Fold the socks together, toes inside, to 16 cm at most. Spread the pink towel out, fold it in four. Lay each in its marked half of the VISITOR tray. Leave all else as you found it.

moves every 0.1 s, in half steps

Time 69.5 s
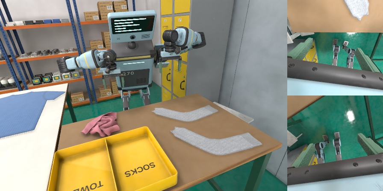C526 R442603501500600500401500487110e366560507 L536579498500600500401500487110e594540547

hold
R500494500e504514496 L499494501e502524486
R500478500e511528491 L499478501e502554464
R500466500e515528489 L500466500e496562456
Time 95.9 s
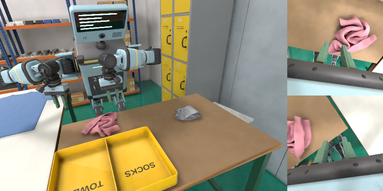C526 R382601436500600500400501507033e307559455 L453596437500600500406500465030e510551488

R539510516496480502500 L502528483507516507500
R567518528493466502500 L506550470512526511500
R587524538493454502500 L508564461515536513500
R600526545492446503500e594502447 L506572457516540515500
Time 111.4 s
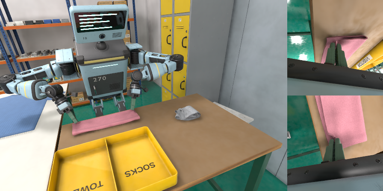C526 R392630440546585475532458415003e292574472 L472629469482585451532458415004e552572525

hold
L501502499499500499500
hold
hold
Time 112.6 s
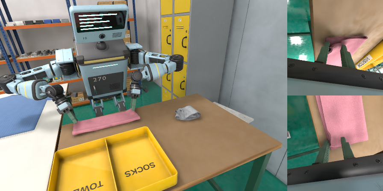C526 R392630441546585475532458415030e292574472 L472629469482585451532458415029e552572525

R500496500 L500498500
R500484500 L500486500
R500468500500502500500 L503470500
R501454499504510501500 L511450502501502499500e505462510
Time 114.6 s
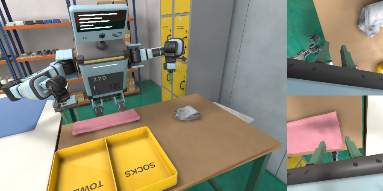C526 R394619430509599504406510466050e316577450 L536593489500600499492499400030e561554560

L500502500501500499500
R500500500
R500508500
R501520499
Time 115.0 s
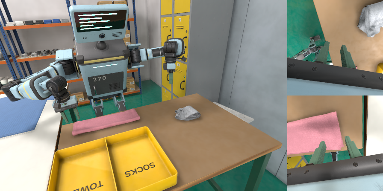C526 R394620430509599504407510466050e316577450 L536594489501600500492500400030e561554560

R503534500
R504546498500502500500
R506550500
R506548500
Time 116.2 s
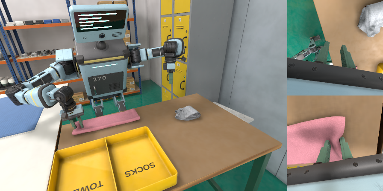C526 R400633431511599504406512467020e319583449 L535594489501600500492500400030e561554560

R510508504501500501490
R504508501500500500490 L501500499
R503508503500500500490
R497508500500500503494
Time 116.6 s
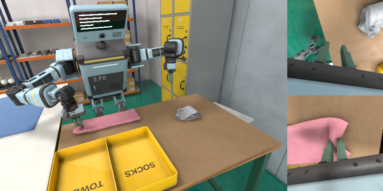C526 R401633431511599504406511467008e320584449 L536594489501600500492500400030e561554560

R497508500500500503495
hold
hold
hold
R503490503497500503500
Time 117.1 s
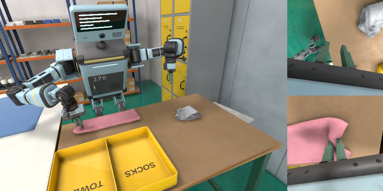C526 R401633431510599503406511467008e321584449 L536594489501600500492500400030e561554560

R513468506492500506500
R535436512486500509500
R553412519484498512500
R572410525481498512500e594448456
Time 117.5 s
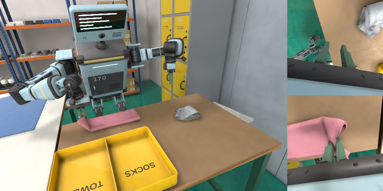C526 R410618435504600493406501465008e330580443 L536594489501600500492500400030e561554560

R584420530481498512500e608418458
R594434534479498514500e620420466
R601450535479498514500e635446479
R608470539481498512500e646464494 Le500496503
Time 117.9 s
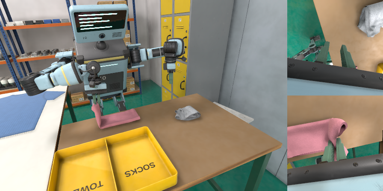C526 R431605442494598479407487465008e355565436 L536594489501600500492500400030e561554560

R612486540481498512500e646472508
R612504540481496512500e644482523
R610522540481496512500e636494534
R604542537479498511500e631506546
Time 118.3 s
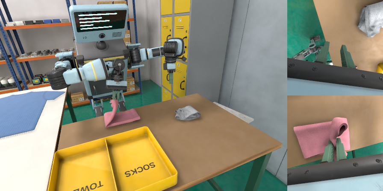C526 R454608450486593465410473466007e387561441 L536594489501600500492500400030e561554560

R597560533479498511500e623518555
R585578528478496512500e606530558
R569584525479496511500e589536559
R548574516483498509500
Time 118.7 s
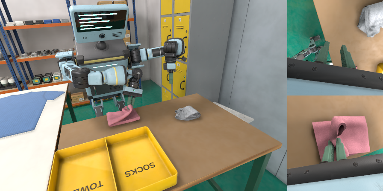C526 R471623456478584451413460470007e410566453 L536594489501600500492500400030e561554560

R529554510489498506500e539538535
R513530504e513530515
Re503510503
R499502499499500499500
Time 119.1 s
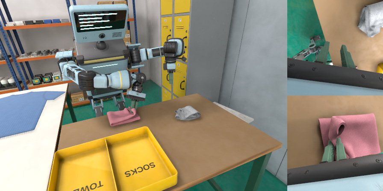C526 R474629457477582448414458471007e415572457 L536594489501600500492500400030e561554560

hold
hold
hold
R500500500501500501527
hold
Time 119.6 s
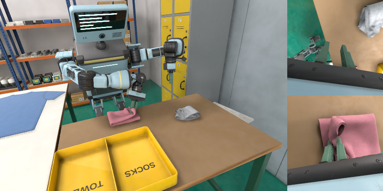C526 R474629457477582448414458471015e415571457 L536594489501600500492500400030e561554560

R500500500500500500500
hold
R500498500
R503488500e501506501
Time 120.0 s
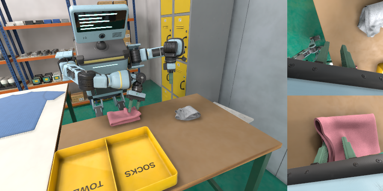C526 R474628457477582448414458471034e415571457 L536594489501600500492500400030e561554560

R504474501e501504501
R503456503501500499500e496484496
R496444499507500495535e488456486
R473454489519502488500e451446459
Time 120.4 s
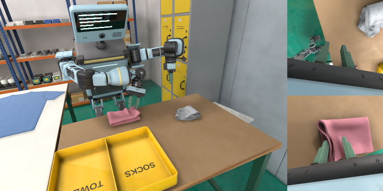C526 R474620457479584450414460470035e414568456 L536594489501600500492500400030e561554560

R447470479532504480500e410450435
R425484473543504474500e374470424
R414492470548504471500e348504427
R409496469549506469500e336532440
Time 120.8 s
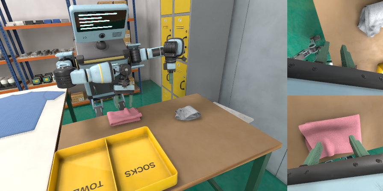C526 R460615452494597475408485464069e390562442 L536594489501600500492500400030e561554560

R412498472549506469500
R431498478538504475500
R455498484525502485500
R480500493514500494500
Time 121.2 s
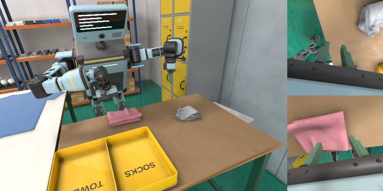C526 R445615447512599503407512467069e362570436 L535594489501600500492500400030e561554560

R493502499
hold
R500500500
R500502500
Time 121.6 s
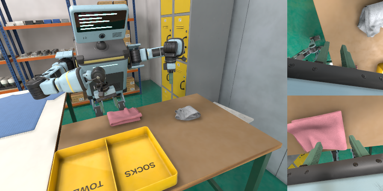C526 R444615447513599505407514467069e361570436 L536594489501600500492500400030e561554560

R500510500
R500522503
R500540506
R500554506
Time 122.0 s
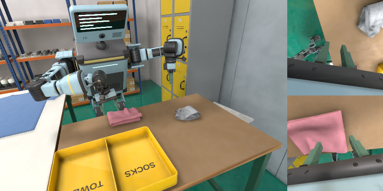C526 R444621448512599505407513467069e361573437 L536594489501600500492500400030e561554560

R502558507
R502556507
R500544506e497518503
R502530504e499508501
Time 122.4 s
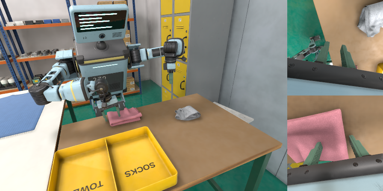C526 R444632449513599505407514467069e361579437 L536594489501600500492500400030e561554560

R507516504
R515508508500500500460
R519506509500500500460
R519506509501500501460
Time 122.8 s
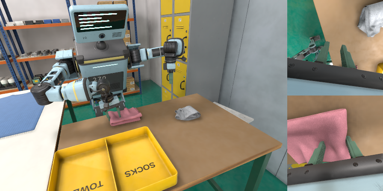C526 R448632450514599505407515467046e363579437 L536594489501600500492500400030e561554560

R516508506501500501490
R512510505500500503490
R506512503500500503490
R503510503500500503490
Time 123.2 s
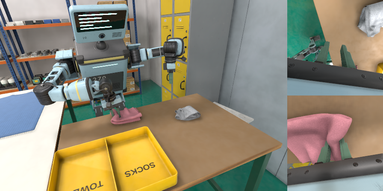C526 R450632451514599505407515467023e366580438 L536594489501600500492500400030e561554560

R497512500500500503490
R497512500500500503490
R497512500500500503490
R497512500500500503491
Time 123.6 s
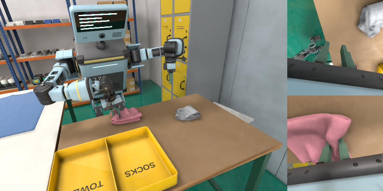C526 R451632451514599505407515467016e366580438 L536594489501600500492500400030e561554560

R496512499500500503491
R496514499500500503492
R496514499500500503492
R496514499500500503492
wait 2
R500498500
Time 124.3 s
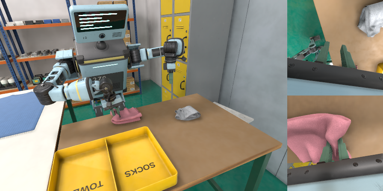C526 R451632451514599505407515467015e366580438 L536594489501600500492500400030e561554560

R507480501
R516452503499502504500
R523424507
R525406512497506506500e541438499
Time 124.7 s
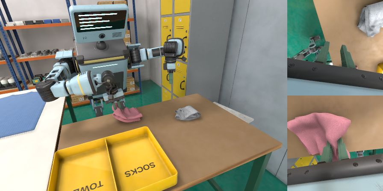C526 R454620452512599505406513468014e371575437 L536594489501600500492500400030e561554560

R522400509496512513500
R520398505495518517500
R511402499495522517500
R486416479496530513500e507428507
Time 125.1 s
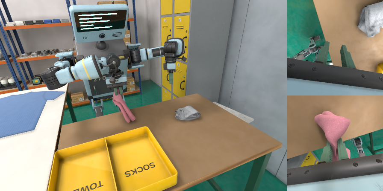C526 R458598453501600501402501482013e382560439 L536594489501600500492500400030e561554560

R461434457498538509500e470430500
R439448436499544504500e440454494
R424456426501548501500e423468492
R420462422501552501500e418460498
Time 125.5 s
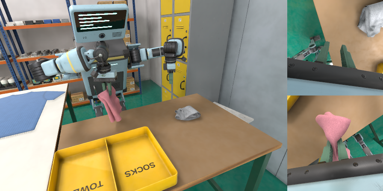C526 R444588439499600501401499515013e371549438 L536594489501600500492500400030e561554560

R420458422500552500500e422462502
R421456423500550500500e429478504
R420460422500550500500e439484504
R421462423499550501500e444472511
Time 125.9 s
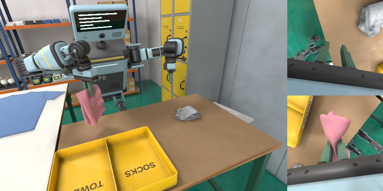C526 R426579422499600501413499550013e355543439 L536594489501600500492500400030e561554560

R426462427499548501500e451466515
R441468443499538501500e464476513
R460480461500526500500
R481490480500514500500
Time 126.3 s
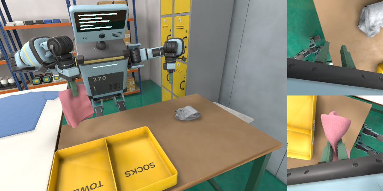C526 R415573411499600502428498569013e348538441 L536594489501600500492500400030e561554560

hold
hold
hold
hold
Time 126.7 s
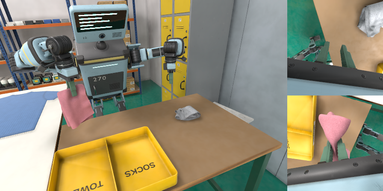C526 R415573411499600501428498570013e347538442 L536594489501600500492500400030e561554560

hold
R501502499
hold
hold
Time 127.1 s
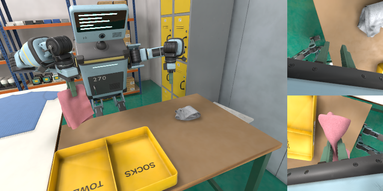C526 R415573411499600501428498570013e347538441 L536594489501600500492500400030e561554560

hold
hold
hold
hold
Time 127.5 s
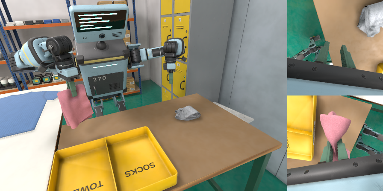C526 R415573411499600501428498570013e347538441 L536594489501600500492500400030e561554560

hold
hold
hold
hold
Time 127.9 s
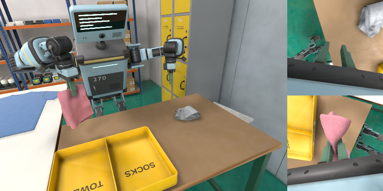C526 R415573411499600501428498570013e347538441 L536594489501600500492500400030e561554560

hold
hold
hold
hold
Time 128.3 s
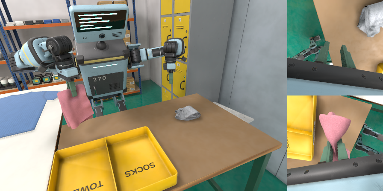C526 R415573411499600501428498570013e347538441 L536594489501600500492500400030e561554560

hold
hold
hold
B505502500
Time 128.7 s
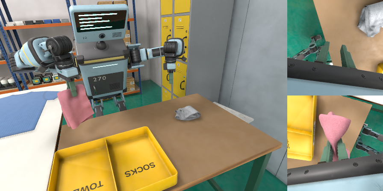C526 R415573411499600501428499570013e347538441 L536594489501600500492500400030e561554560

B516506500
B529511500
B541515499
B550519499
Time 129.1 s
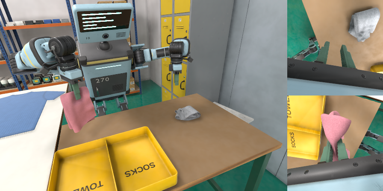C526 R424573400499600501428499570013e355538433 L545594478501600500492500400030e569554551

B556521499
B558522499
B557521499
B552519499
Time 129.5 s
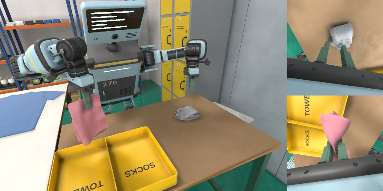C526 R441573380499600502428498570013e372538413 L563594457501600500492500400030e586554531

B544516499
B535513500
B523509500
B510504500
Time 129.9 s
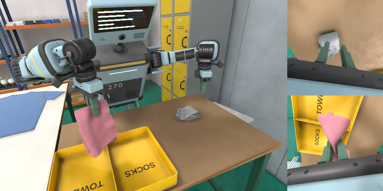C526 R451573369499600502429498570013e383538400 L572594446500600500492500400030e597554518

hold
R495496506
hold
hold
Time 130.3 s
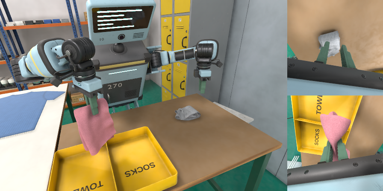C526 R450573370499600501429499570013e383538400 L571594447501600500492500400030e597554518

hold
hold
hold
hold
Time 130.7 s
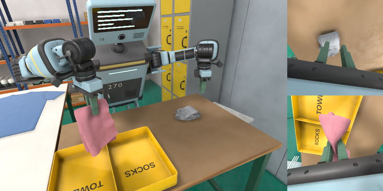C526 R450573370499600501428499570013e383538400 L571594447501600500492500400030e597554518

hold
hold
hold
hold
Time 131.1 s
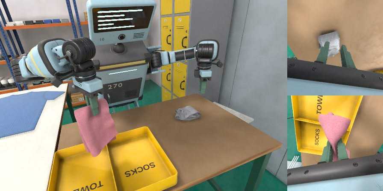C526 R450573370499600501428498570013e383538400 L571594447501600500492500400030e597554518

hold
R500500497 L500500500500500500540
R498502482497506497500 L499502501500500500540
R495504463494512497500 L496504502500498503540
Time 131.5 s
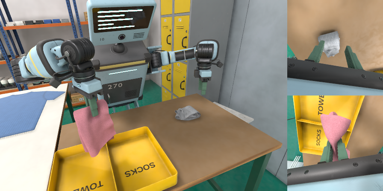C526 R450573367500600500430500572013e383538400 L571594447501600500492500400061e597554518

R491506435490520493500 L493506502500498506540
R489508411487526491500 L493508502500498506540
R488508400484530491500 L493510502500498506528
R488508397482532490500e517504496 L492512503500498506500
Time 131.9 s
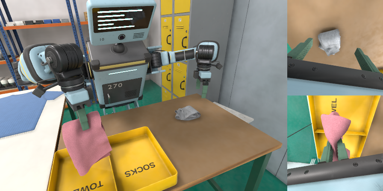C526 R447575348505599491445510583013e385540399 L570596447496600500493500400110e597555518

R488508397482530490500e522504496 L492512503499496507500
R486510399482530490500e527508494 L489510503500496508500
R490524413483526492500e521518495 L490510502502498507500
R491540432484522494500e508522494 L492510503500498506500
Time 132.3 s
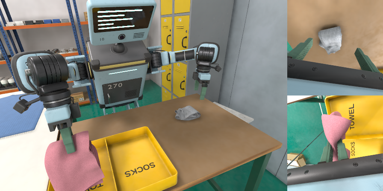C526 R444579329508597478463523590012e390542398 L568598448491600500495500400110e597556519

R494566465487512494500e480532493 L492510503499498507500
R494582497488506495500e449540497 L492510503499496507500
R487590526491502495500e425542502 L489510503500496506500
R482586543493500496500e418538510 L489510503500498506500
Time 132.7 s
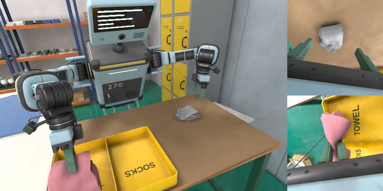C526 R442596330510595471468531589012e382550397 L565600449486599500498499400110e597557521

R479580556493500496500e420532514 L492510503500498508500
R478578566493502496500e423530519 L493512505500498508500
R478568566490502496500 L492510503500498506500
R478562563490500496500 L490510502500498506500
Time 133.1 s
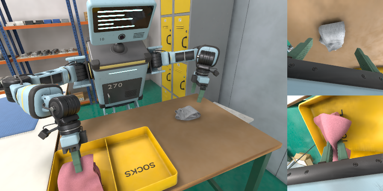C526 R437612343512593464469538587012e366556401 L564603449481598500499500400110e598558522

R478558561491500495500 L490510502500496506500
R479552559491500495500 L492510503499496507500
R479548556491500498500 L492510503499498507500
R480544555491500498500 L492510503500498506500
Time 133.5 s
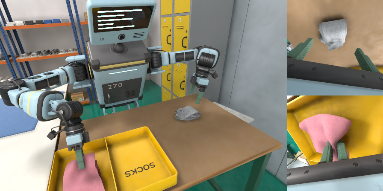C526 R433623356515590458470544585012e355562406 L562605450476597499502499400110e598559523

R484534542493500496500e470512518 L493508502500498506500
R489524527494498497500e481504512 L496506502
R496510513
hold
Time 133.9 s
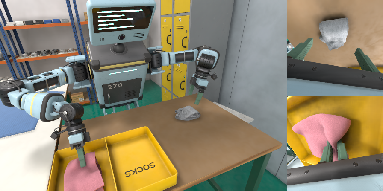C526 R431627361516588456470547583012e350564409 L561606450474597499503500400110e598560524

R500500500
L499500499
hold
hold
L499500501
